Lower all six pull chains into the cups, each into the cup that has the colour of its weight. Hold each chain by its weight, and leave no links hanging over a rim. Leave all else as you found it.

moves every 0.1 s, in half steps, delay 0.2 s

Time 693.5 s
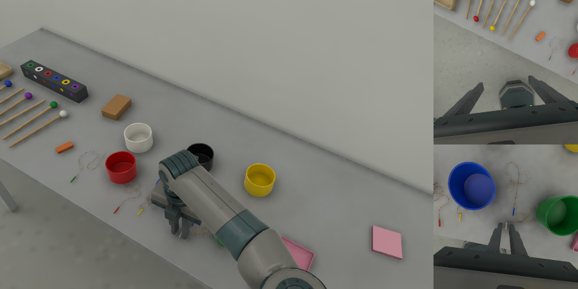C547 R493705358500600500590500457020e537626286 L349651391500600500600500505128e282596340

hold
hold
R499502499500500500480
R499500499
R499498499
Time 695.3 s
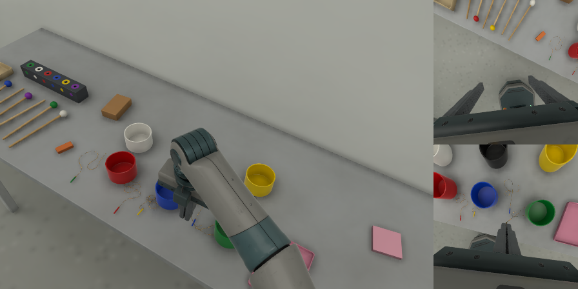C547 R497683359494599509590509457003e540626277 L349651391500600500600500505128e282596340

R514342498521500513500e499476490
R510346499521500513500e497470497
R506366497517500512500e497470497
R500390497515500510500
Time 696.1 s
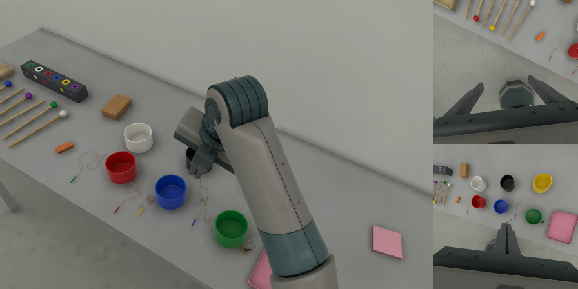C547 R502638359480594529587530461003e540621273 L348651391500600500600500505128e282596340

R466422546
R458412560
R449412574
R440422588e447410581
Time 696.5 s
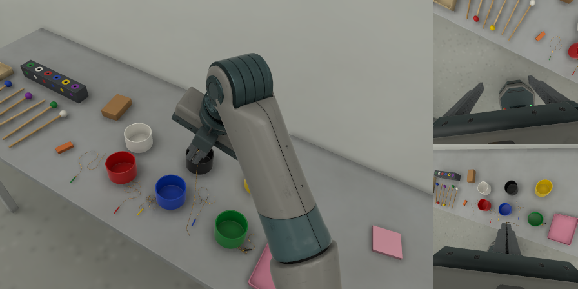C547 R500628362479593531587532462003e539615277 L349651391500600500600500505128e282596340

R430442603e440414588
R422462618e433422595
R415478628e425434602
R412490634e420446607
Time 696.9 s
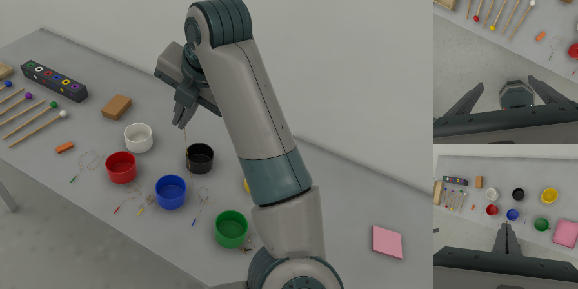C547 R492616375479593530587532462003e531602289 L349651391500600500600500505128e282596340

R411496635e413454608
R411498635e405462610
R412498634e397470612
R413498632e388476612
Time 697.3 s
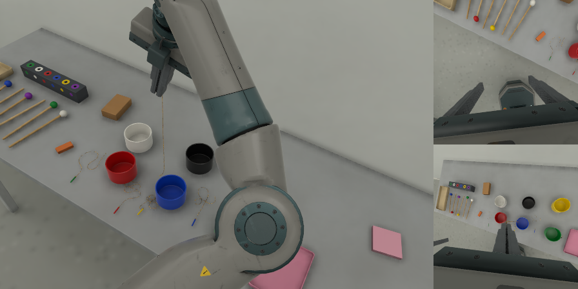C547 R479614395479593530587532462003e519592305 L348651391500600500600500505128e282596340

R416498624e384480605
R424498614e385484596
R434498596e392490584
R446498582e399496571
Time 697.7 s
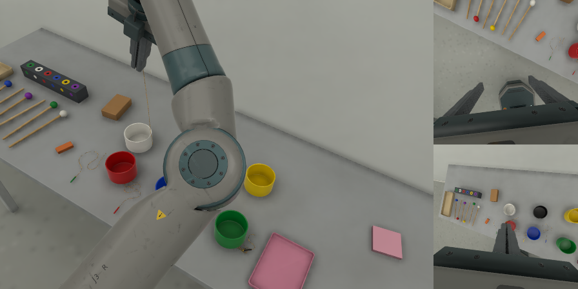C547 R466614415479593530587532462003e503587321 L348651391500600500600500505128e282596340

R455500568
R462498556
R474498536
R484498518
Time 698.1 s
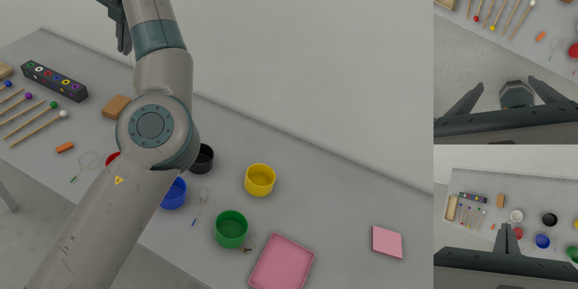C547 R456614430479593531587532462003e487585332 L348651391500600500600500505128e282596340

hold
hold
hold
hold
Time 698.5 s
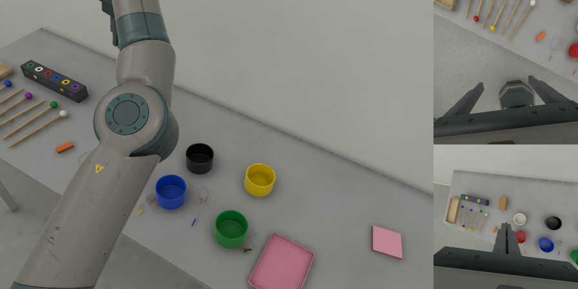C547 R453614435479593531587532462003e481585336 L348651391500600500600500505128e282596340

hold
hold
hold
hold
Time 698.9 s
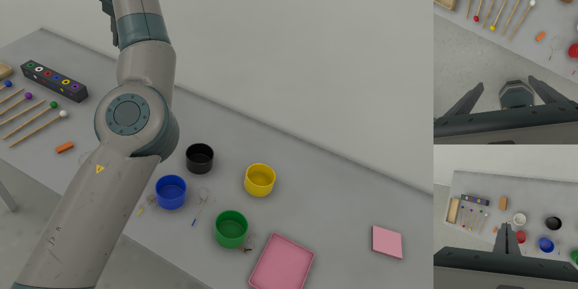C547 R453614435479593531587532462003e481586336 L348651391500600500600500505128e282596340

hold
hold
hold
hold
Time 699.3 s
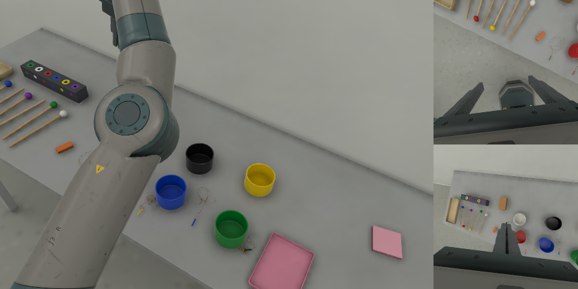C547 R453614435479593531587532462003e481586336 L348651391500600500600500505128e282596340

hold
hold
R497524497
R499556499499500499500
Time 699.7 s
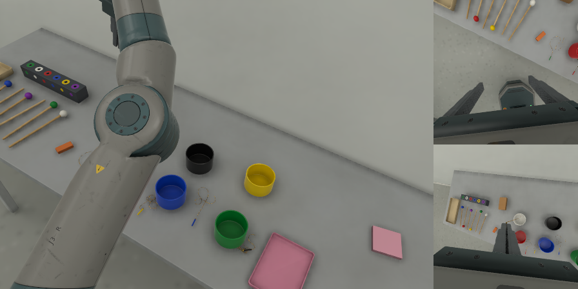C547 R453614435479593531587532462003e481586336 L348651391500600500600500505128e282596340

R500598497493500496500
R500626497489500494500e522550515
R500642497483500491500
R497650497479500487500
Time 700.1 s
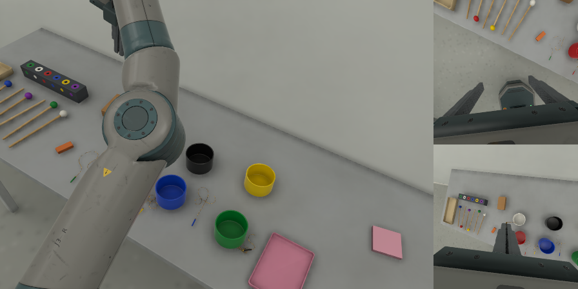C547 R453620435480593531587531461003e484589336 L348651391500600500600500505128e282596340

R497652497476500484500
R499654496475500482500
R500654497474500481500e448566550
R500654497475500482500e442568552
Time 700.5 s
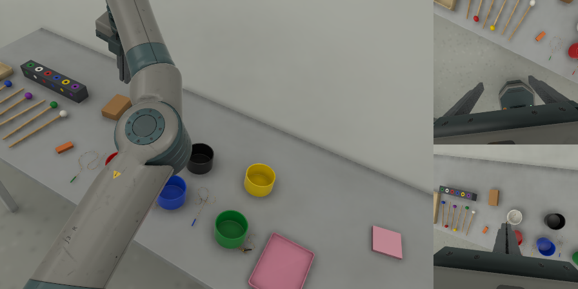C547 R453640435484596523588524459003e485597340 L349651391500600500600500505128e282596340

R501654501476500484500e434574552
R503654506481500485500
R504654510485500490500
R505652511490500493500
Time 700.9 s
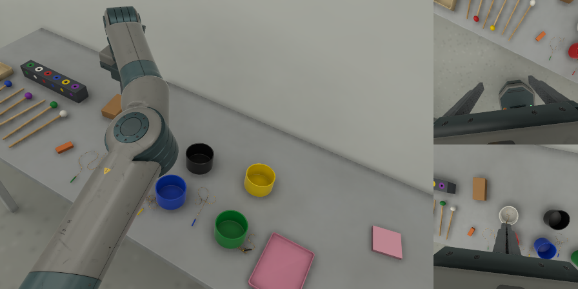C547 R453664435494599509590510457003e478607347 L348651391500600500600500505128e282596340

R504640507
R503624503e481570515
R501594499e488552511
R500564497
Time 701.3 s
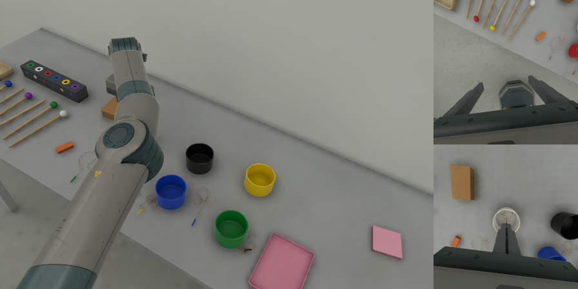C547 R454691437499600500590501456003e471620353 L348651392500600500600500505128e282596340

R499536496
hold
hold
hold
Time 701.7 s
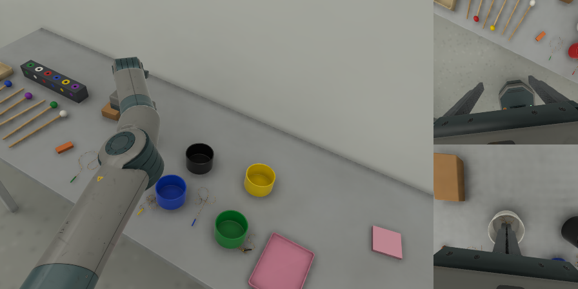C547 R455704438499600500590501457003e471626354 L348651391500600500600500505128e282596340

hold
R499496499501500499517
hold
hold
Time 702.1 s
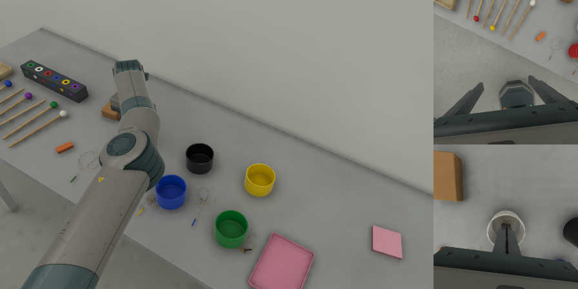C547 R455705437499600500590501457003e471627354 L348651391500600500600500505128e282596340

hold
hold
hold
R499474496
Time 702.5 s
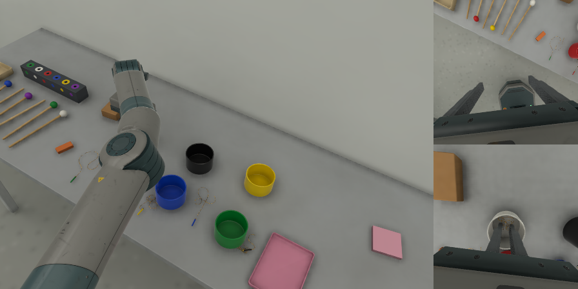C547 R455705438500600501590500457020e471627354 L348651391500600500600500505128e282596340

R499448493
R498416483
R495398466
R492408439
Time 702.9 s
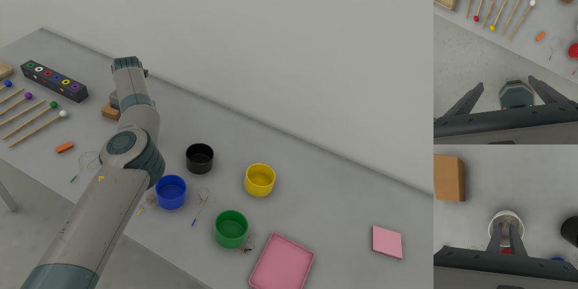C547 R455701438500600501590500456020e472625353 L348651392500600500600500505128e282596340

R489430408e580438454
R486458381
R483478361
R482490348
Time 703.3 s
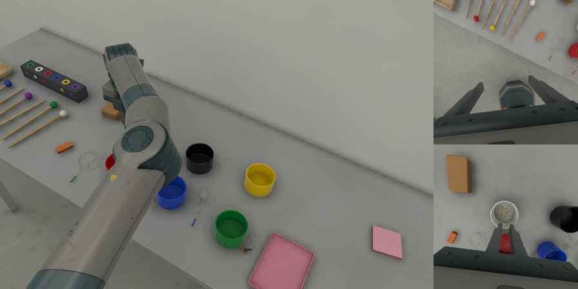C547 R454688429501600501590500457020e480616348 L348651391500600500600500505128e282596340

R480496343e594482430
R481500341e584484431
R480502340496500501500e574484432
R480508345
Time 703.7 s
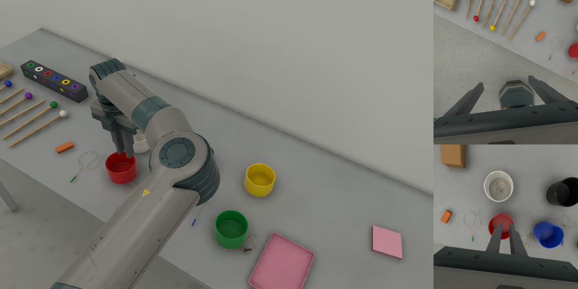C547 R451686407501600502590500457020e497610337 L349651391500600500600500505128e282596340

R482514357
R483522381
R488528409
R490524440
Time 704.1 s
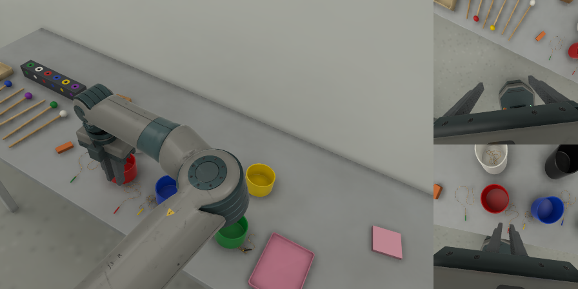C547 R449687384500600501590500457020e509608326 L348651391500600500600500505128e282596340

R495516466
hold
hold
hold
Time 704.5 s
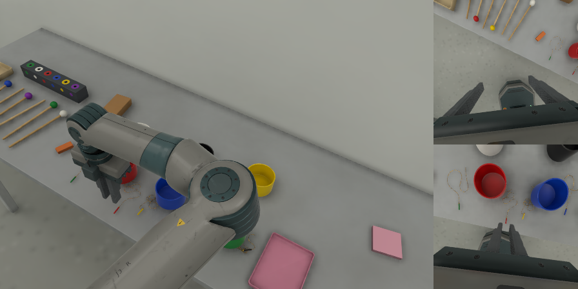C547 R448691375500600501590500457020e513610322 L349651391500600500600500505128e282596340

hold
R499502499
R497524500
R499552501
R499574499e494530517
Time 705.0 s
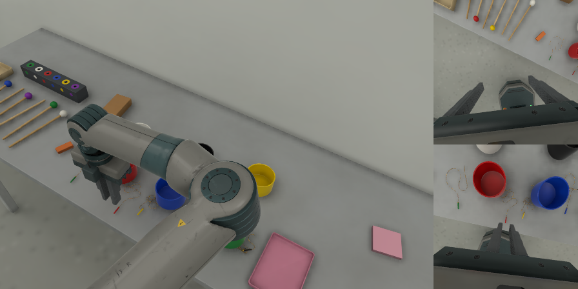C547 R448691374500600500590500457020e514610322 L349651391500600500600500505128e282596340

R500580500
R499568499
R499548499
R497528497
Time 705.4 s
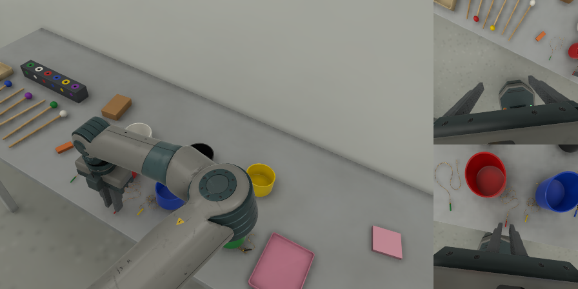C547 R448702375500600500590500457020e513614324 L349651391500600500600500505128e282596340

hold
hold
hold
hold
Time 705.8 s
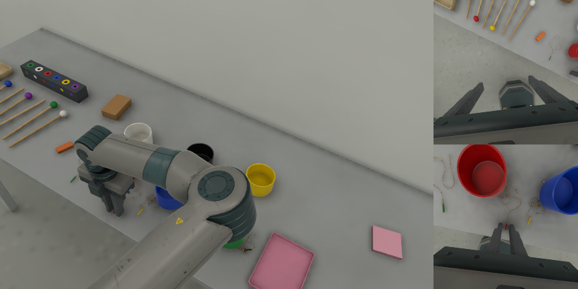C547 R448707375500600500590500457020e513617325 L349651391500600500600500505128e282596340

R499498499500500500480
hold
hold
hold
hold
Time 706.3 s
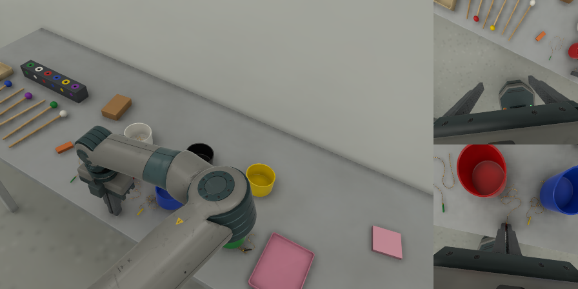C547 R448707375500600500590500457003e513617325 L348651391500600500600500505128e282596340

hold
R501478501
R501456507
R504420516
R508394523e492454494
R511378534e487446495
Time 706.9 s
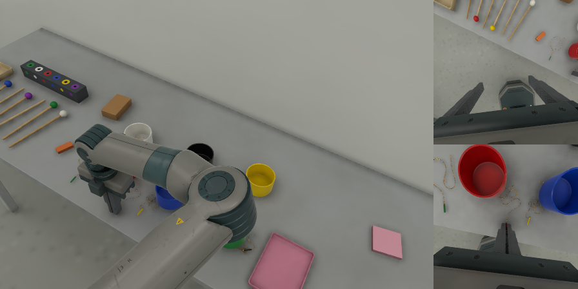C547 R448705375500600500590500457003e513616325 L349651391500600500600500505128e282596340

R515372541
R516370546
R517370550
R517370550
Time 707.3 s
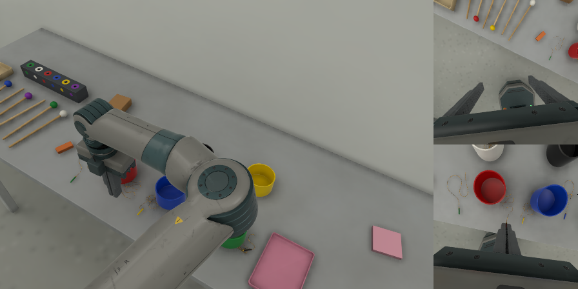C547 R450689380500600500590500457003e512609323 L348651391500600500600500505128e282596340

R516370548e466448511
R513368543e463446510
R512366536e462444509
R508364526e463446508
